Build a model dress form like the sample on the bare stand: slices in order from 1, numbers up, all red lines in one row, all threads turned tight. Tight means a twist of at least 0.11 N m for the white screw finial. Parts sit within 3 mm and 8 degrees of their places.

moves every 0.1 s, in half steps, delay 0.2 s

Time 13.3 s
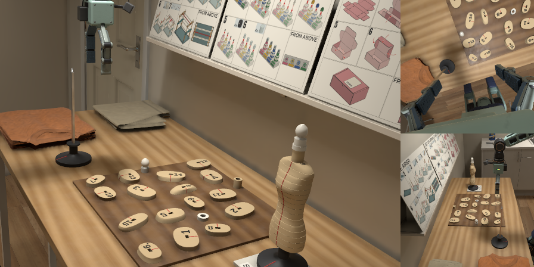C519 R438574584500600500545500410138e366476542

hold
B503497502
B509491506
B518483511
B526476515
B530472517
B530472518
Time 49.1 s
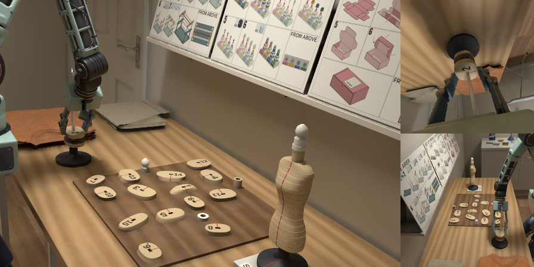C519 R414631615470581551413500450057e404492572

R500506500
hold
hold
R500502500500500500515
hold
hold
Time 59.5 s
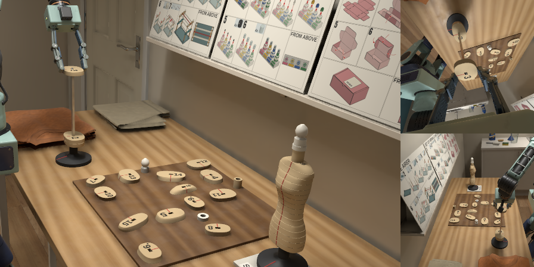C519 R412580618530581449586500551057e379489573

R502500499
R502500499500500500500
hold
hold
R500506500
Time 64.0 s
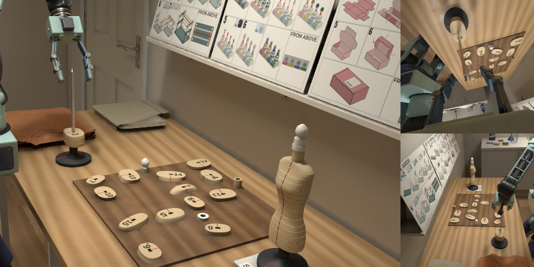C519 R419585610532579448585500552073e381487571

R606522465492498496497
R612538473
R607548485496498495500
R606558491
R603564496497498497500
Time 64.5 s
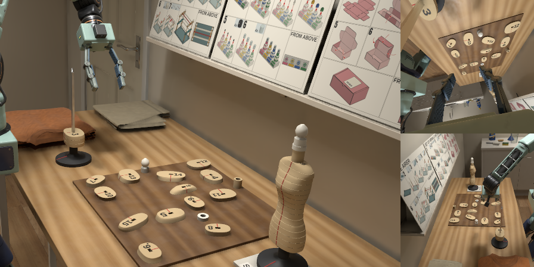C519 R448591600534575443585501552070e390490575

R600566499497500497500
R600572499
R598574500500498497500
R597576498
R593576497500498497500
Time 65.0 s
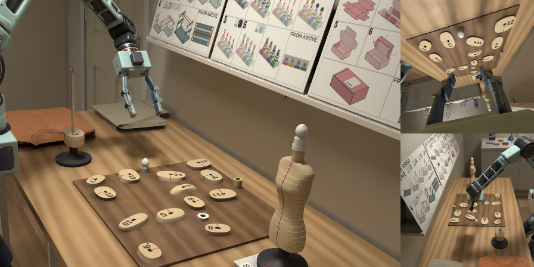C519 R475610599535572440586501552070e405505588

R593578494
R590576493
R589574492
R579566495
R564556497
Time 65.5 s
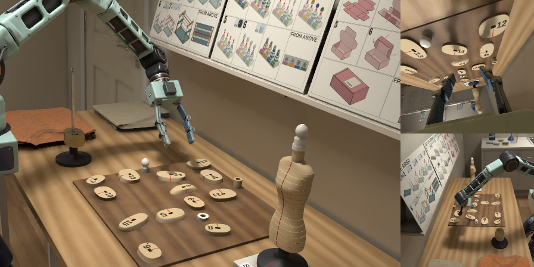C519 R500630596535572440586501551070e422526594

R548540499
R537528501
R520516502
R508508501
hold
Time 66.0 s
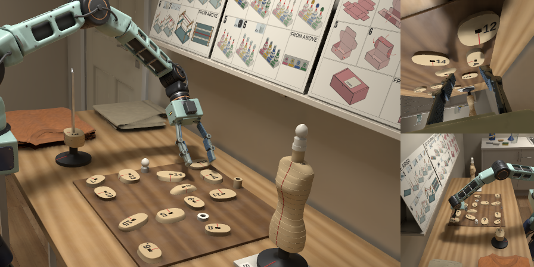C519 R512640595535572440586501552070e431538594

hold
hold
R504500502
R513502503
R528510503
R538516505
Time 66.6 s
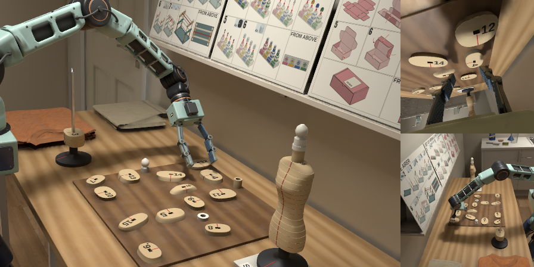C519 R513640595536572441585500552070e431539593

R534528503
R523536502502500499500
R510532502
R503524500
R500514500
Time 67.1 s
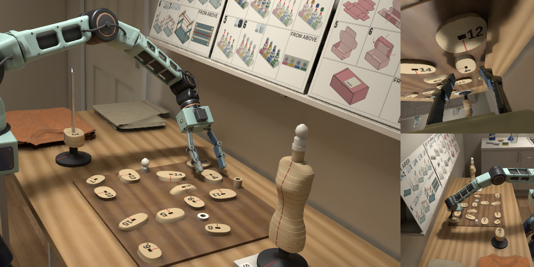C519 R521647596535572441586500552070e437550592

R500506500
hold
hold
R500500500500500500480
hold
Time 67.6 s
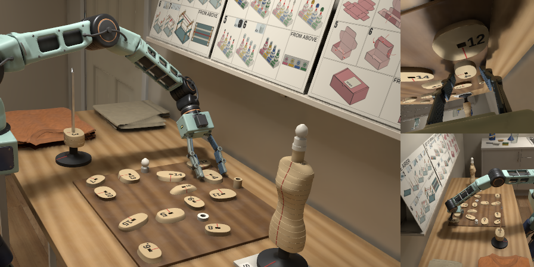C519 R521650596536572441585500552070e437551593

hold
hold
hold
hold
hold
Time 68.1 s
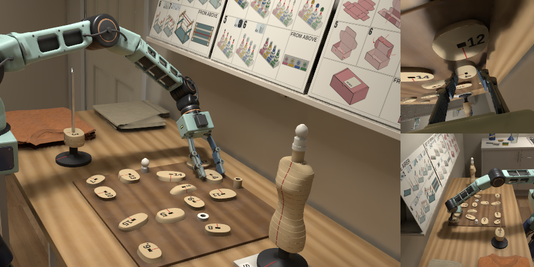C519 R521650596536572441586500552055e437551593

hold
R498496501
R494486499
R479462499
R461438496e466430509
R438418494498500501500
R425410494
R417406493497502500500
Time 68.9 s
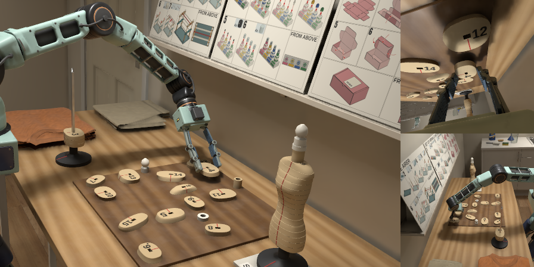C519 R515640595537572441585499552055e429535594

R412408494
R408410498
R409412499
R406412502
R402414503
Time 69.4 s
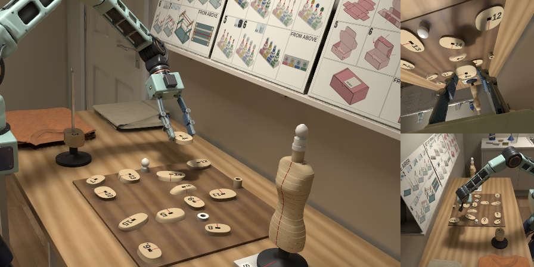C519 R492615595537572441585499553055e411509588

R401418506
R401422509
R398422511
R398426514
R397430517
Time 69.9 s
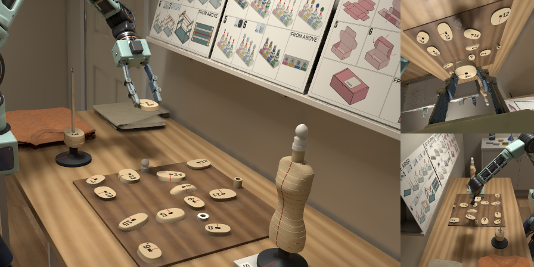C519 R465592596537572441585499553055e394492576

R393432520498504501500
R389440526
R390448533
R395462542
R398478549e468512524
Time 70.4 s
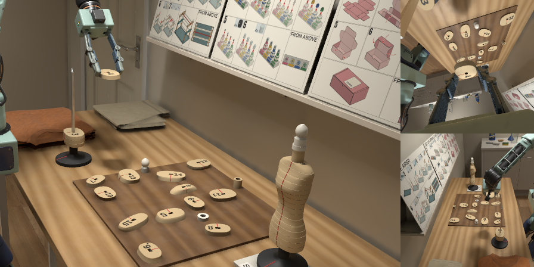C519 R436574602537572441585499552055e383486568

R420500550498502501500e471522537
R441516548
R465522539
R476522530
R488514517
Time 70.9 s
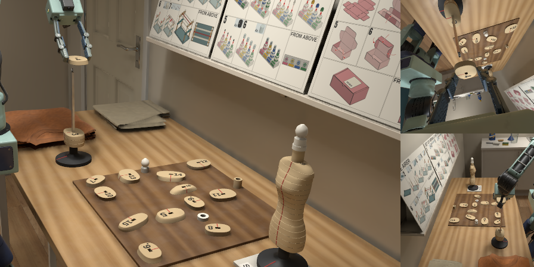C519 R415572615536571440586500551055e377491576

R495508509
hold
hold
hold
hold
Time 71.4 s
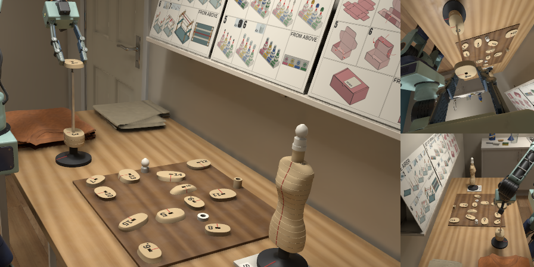C519 R412575618536572440586500551055e377492579

R499504498501502502500
R499508498
R502510499
R500510500
R500512500
R499512498
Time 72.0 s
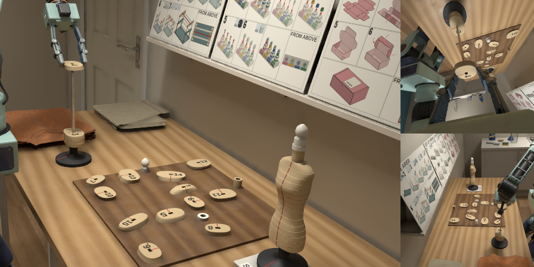C519 R412577618535572440586500550055e377493579

R500510500
R500510500
R500510500
R500510500
R500506500
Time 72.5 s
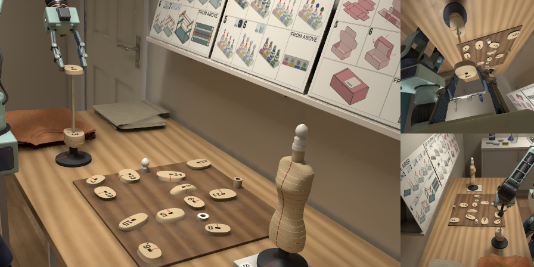C519 R412580618535572440586500550055e377493580

hold
hold
hold
R500506500
R500518500
R500542500
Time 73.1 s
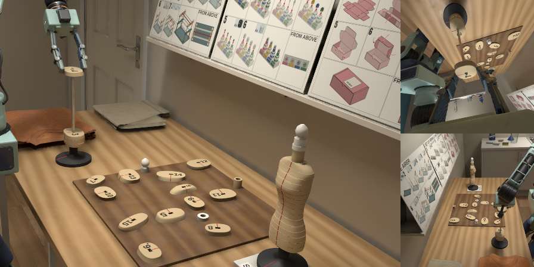C519 R412581618535572440586500550055e377494580

R500564500
R500580500
R500586500
R500588500
R500588500
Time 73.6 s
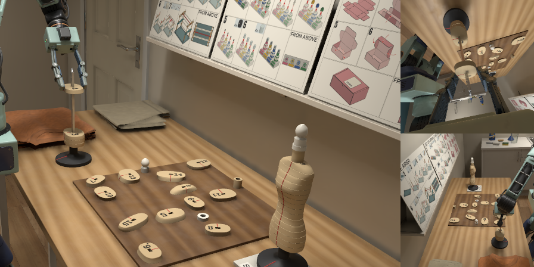C519 R412599618535572440586500550055e377500587

R500584500e494538533
R500578500e493538532
R500566500
R500554500
R500540500
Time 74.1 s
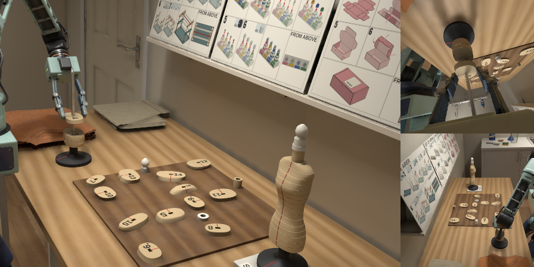C519 R412621618535572440586501550055e376510597

R500526500
R500514500
R500506500
hold
hold
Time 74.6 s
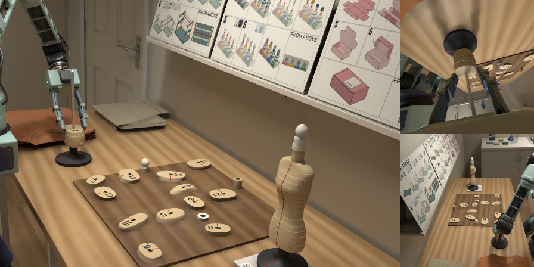C519 R412627618535572440586500550055e377514599

R500500500500500500516
hold
hold
hold
hold
hold
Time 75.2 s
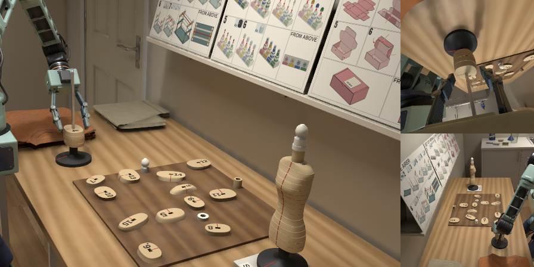C519 R412627618535572440586500550071e377514599

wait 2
R498494504
R496484508
R494458521500502500500
R495434535501506502500
R504416546504514502500
R518406550507522502500
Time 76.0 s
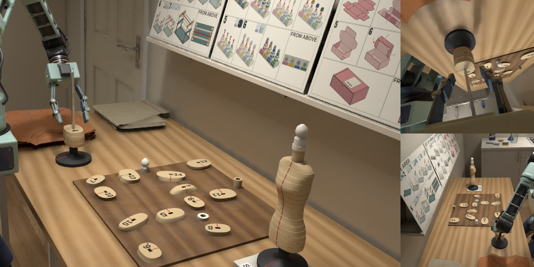C519 R411619623533573440587500549071e377511597

R539412541508530504500
R557422526508536504500
R573442497508542504500
R582456474508548504500
R588472449507550502500
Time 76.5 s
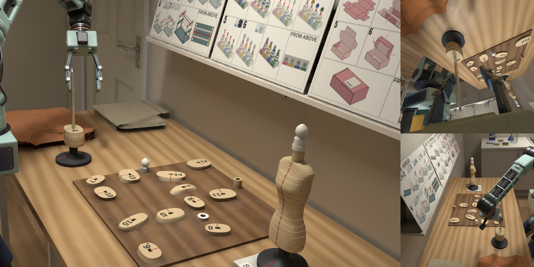C519 R423597631513578439598500521071e389509595

R586486432504548499497
R582496417503546497500
R576504412502542499500e544482469
R569514410500538500500e543488473
R566520410500536500500e544492472
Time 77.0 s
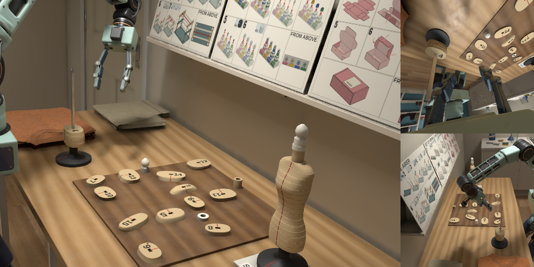C519 R445593611486581443597500476068e404504587

R565524406500536500500e547496472
R562528403500536500500e548500474
R558534404499534498500
R556538405499532498500
R556544405500530500500
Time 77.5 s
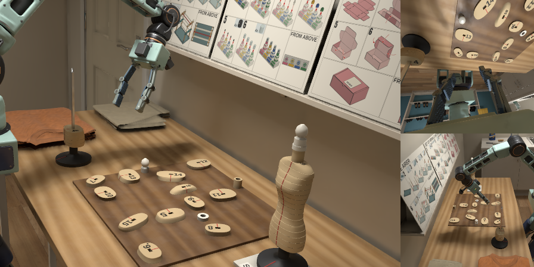C519 R462601585467581451583500445068e418504579

R556548408500530500500
R556552410497528500500
R555556416499526498500
R557562418502522499500
R556564420502520499500
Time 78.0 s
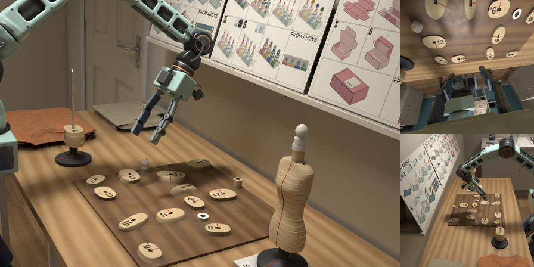C519 R477614560454580462564500424068e436512572

R558566422499518498500
R557564430499514498500e558566470
R552556440500508497500e547560475
R545548450500504497500
R536534462500502497500
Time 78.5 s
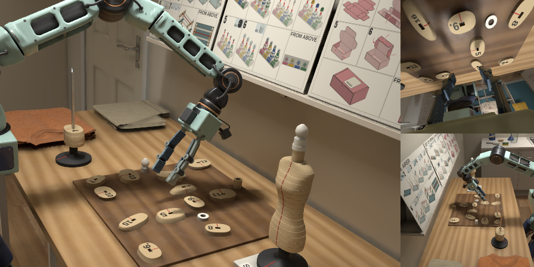C519 R492632540449580469552501415068e453529562

R525524474
R514512486
R506506495
hold
R500500500
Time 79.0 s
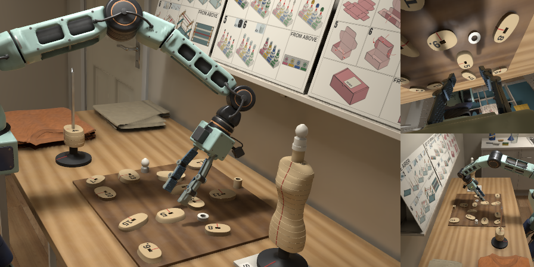C519 R498638533449581470551500414068e458537558

hold
hold
R496502498
R492506496
R489520493
R489532493
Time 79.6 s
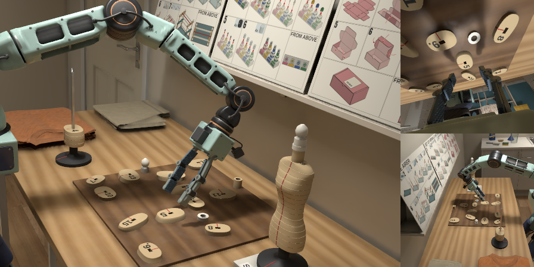C519 R497638533449581470551500414068e458536558

R492540494
R497538497
R500532500
R501522502
R498514501
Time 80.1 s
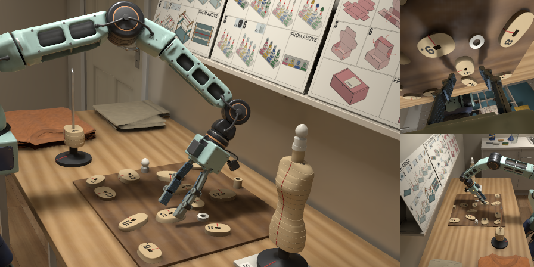C519 R496648531449581470551500414068e459541558

hold
hold
R500500500
R502500499500502500478
hold
R500500500500500500500
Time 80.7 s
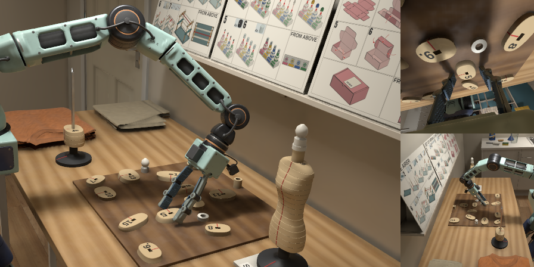C519 R496649532449581470551500414068e460542558

hold
hold
hold
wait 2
R500494500
R498484501
